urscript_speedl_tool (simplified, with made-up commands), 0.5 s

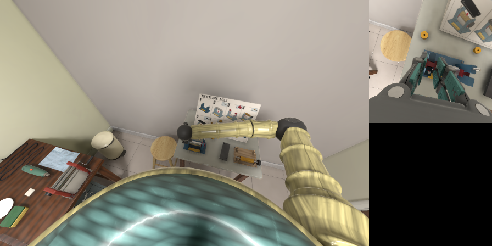R 26 756 461, 10 91 41, 97 0 -25, 24. Camera 863, 0 78 62, 100 0 0

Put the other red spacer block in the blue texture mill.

speedl(in_tool([-0.010, 0.001, 0.021, 0.00, 0.00, 0.00]), a=5)
rq_move(211)
